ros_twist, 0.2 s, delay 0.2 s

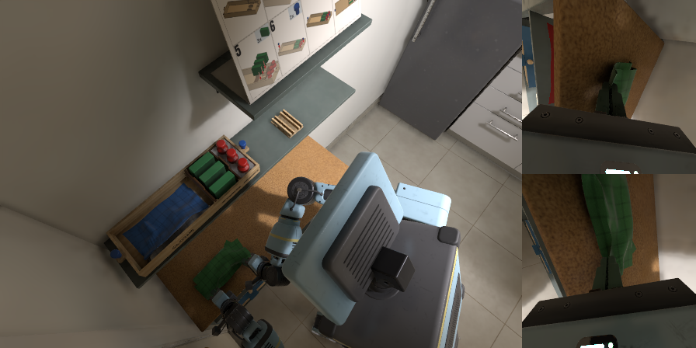R 511 55 750, 72 -4 -69, 66 -24 71, 2. L 563 211 751, 69 -15 -71, 67 -23 70, 2. Base. Camera 317 192 1978, 23 -38 -90, -90 -43 -4

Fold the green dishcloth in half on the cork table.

right_twist: {linear: {x: 0.065, y: -0.020, z: 0.127}, angular: {x: 0.07, y: 0.20, z: 0.00}}
right_gripper: {position: 0.000}
left_twist: {linear: {x: 0.066, y: -0.023, z: 0.131}, angular: {x: 0.05, y: 0.18, z: 0.00}}
left_gripper: {position: 0.000}
cmd_vel: {linear: {x: 0.000, y: 0.000}, angular: {z: 0.00}}
